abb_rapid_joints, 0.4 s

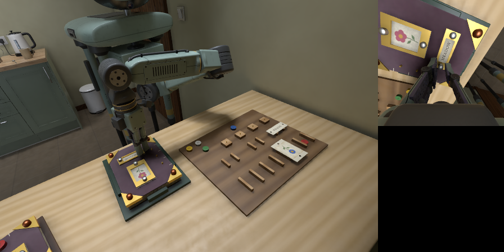R joints -27 111 68 119 -120 -98 -20, 514 -231 922, 0 0 -100, -98 -21 0, 17. Torso joints 544. Base. Camera 1003 -375 1324, -66 48 -58, 64 76 -10
MoveAbsJ [-27.4,111.2,67.9,119.4,-119.6,-97.5,-20.2], vmax, fine, tool0;
g_MoveTo 17.4;
Set_torso [544.0];
Set_base [0.0,0.0,0.0];

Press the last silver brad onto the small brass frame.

MoveAbsJ [-27.4,111.4,67.6,119.2,-119.9,-97.8,-20.2], vmax, fine, tool0;
g_MoveTo 19.5;
Set_base [-0.2,0.0,0.0];
